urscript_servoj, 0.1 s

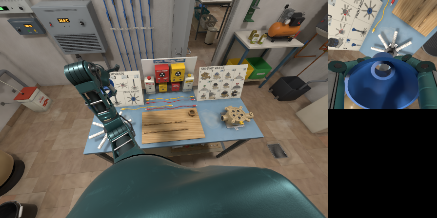R joints -10 46 113 -19 -105 -165, 598 50 1273, 26 2 -96, -92 30 -25, 46, tips 0 -30 151, 28 16 152, -27 16 152. Torso joints 827. Base. Head -26 55. Camera 95 -32 1711, 52 -25 -82, -44 -90 0
servoj([-0.1713, 0.7977, 1.9637, -0.3324, -1.8355, -2.8756])
rq_move(176)
set_thumb([0.000, -0.030, 0.151])
set_index([0.028, 0.016, 0.152])
set_middle([-0.027, 0.016, 0.152])
set_torso([0.827])
set_base([0.000, 0.000, 0.0000])
set_head([-0.4515, 0.9602])

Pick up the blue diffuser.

servoj([-0.2563, 0.9293, 1.7710, -0.3229, -1.8776, -2.8796])
rq_move(201)
set_thumb([0.000, -0.001, 0.137])
set_index([-0.016, -0.004, 0.123])
set_middle([0.016, -0.003, 0.123])
set_base([0.000, 0.000, -0.0003])
